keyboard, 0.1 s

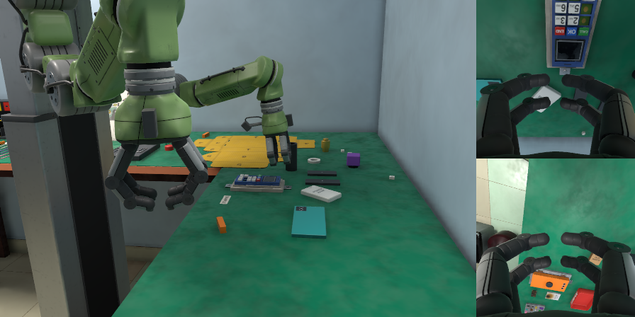R -107 198 489, 0 100 0, 99 0 10, 14, tips 18 -15 130, 18 15 130, -18 14 130, -18 -14 130. L 111 318 1063, 16 99 -1, 17 -1 98, 14, tips 18 15 131, 18 -15 131, -18 -15 131, -18 14 130. Base. Camera 398, -1 27 96, 100 3 0

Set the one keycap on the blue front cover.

B 25 4 -0.1
